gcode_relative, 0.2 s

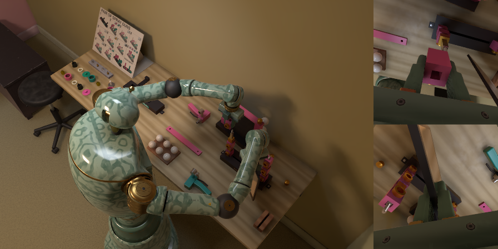R 553 -209 272, 1 0 -100, -99 16 0, 7. L 562 18 302, -1 1 -100, 42 -91 -1, 30. Base. Camera 26 -815 1641, 21 55 -81, 92 -40 -3

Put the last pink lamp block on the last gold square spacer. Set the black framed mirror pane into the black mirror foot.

T1 G91 G1 X0.0 Y0.0 Z0.0 A0.0 B0.0 C0.0 S0.0
T2 G91 G1 X7.0 Y-10.9 Z-2.3 A-0.3 B-0.2 C-1.4 S19.8
